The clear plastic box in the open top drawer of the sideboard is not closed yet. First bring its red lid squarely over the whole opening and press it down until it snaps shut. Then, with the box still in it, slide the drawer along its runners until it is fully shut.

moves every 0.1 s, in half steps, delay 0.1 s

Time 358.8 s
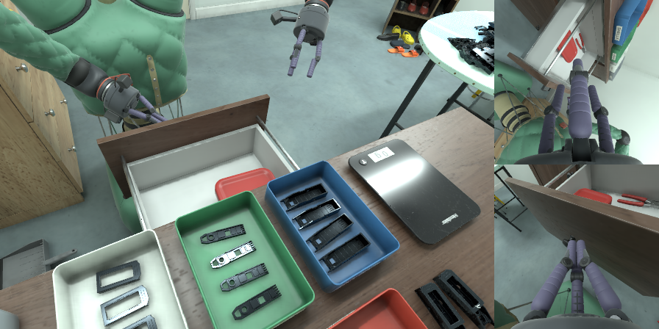C551 R455633391587540472484471406002e384533369 L542599412476562425542437435050e513490483

R537498424
R546498406
R555496384
R560496377 L498498499
R561494375
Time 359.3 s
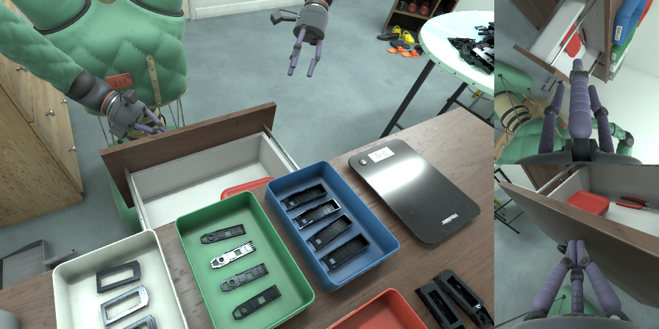C551 R463633376587541473484471406002e387528367 L542599412476562425542437435050e513490483

R558494376
R558494376
R558494376
R558494376
R558494376
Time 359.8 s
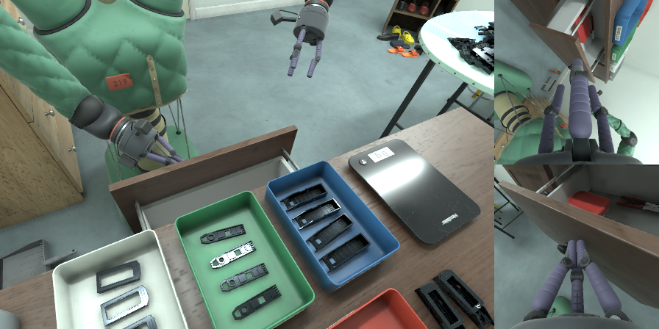C551 R475633353587541473484471406002e392527364 L542599412476562425542437435050e513490483

R557494382
R552494389
R544494405
R535494423
R527496439
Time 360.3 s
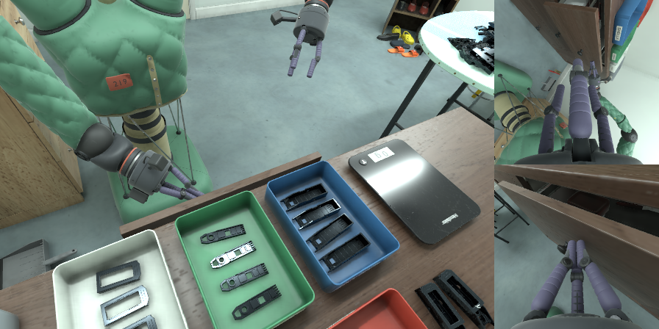C551 R487633330587540473484471406002e398531360 L542599412476562425542437435050e513490483

R521496452
R517496459
R514496466
R508498479
hold
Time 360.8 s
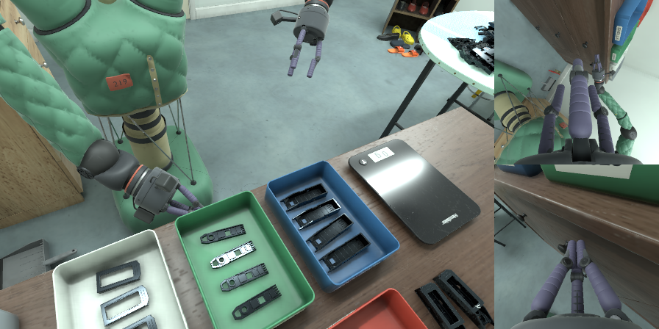C551 R491633321587540472484471406002e399533359 L542599412476562425542437435050e513490483

hold
hold
hold
R487494513
R471490534499502502518
R449486558
